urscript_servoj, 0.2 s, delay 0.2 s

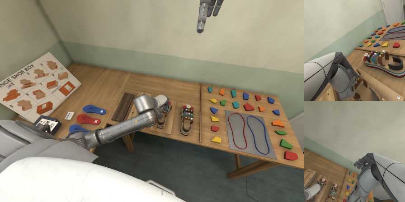R joints 111 35 -60 89 -102 101 -104, 545 69 622, 0 0 -100, 100 0 0, 104, tips 9 -10 133, 25 112 135, 7 113 135, -11 113 131. L joints 9 28 -38 116 5 -61 39, 557 142 113, 15 -14 -98, -96 24 -18, 0, tips 23 -48 87, 19 -53 135, 7 -47 80, -11 -44 71. Torso joints 882. Base. Head 24 52. Camera 122 31 762, 56 25 -79, 41 -91 0
servoj([1.9344, 0.6035, -1.0416, 1.5609, -1.7856, 1.7697, -1.8152]) # right
rq_move(0) # right
set_thumb([0.009, -0.010, 0.133]) # right
set_index([0.025, 0.112, 0.135]) # right
set_middle([0.007, 0.113, 0.135]) # right
set_ring([-0.011, 0.113, 0.131]) # right
servoj([0.1529, 0.4966, -0.6652, 2.0303, 0.0806, -1.0691, 0.6881]) # left
rq_move(255) # left
set_thumb([0.023, -0.048, 0.087]) # left
set_index([0.019, -0.053, 0.135]) # left
set_middle([0.007, -0.047, 0.080]) # left
set_ring([-0.011, -0.044, 0.071]) # left
set_torso([0.882])
set_base([0.000, 0.000, 0.0000])
set_head([0.4222, 0.9019])

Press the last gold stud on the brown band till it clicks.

servoj([1.9382, 0.6041, -1.0396, 1.5660, -1.7829, 1.7736, -1.8099]) # right
servoj([0.1611, 0.5278, -0.6469, 2.0958, 0.1182, -1.1277, 0.6877]) # left
set_thumb([0.022, -0.048, 0.086]) # left
set_index([0.019, -0.051, 0.134]) # left
set_middle([0.007, -0.048, 0.080]) # left
set_base([0.000, 0.000, 0.0001])
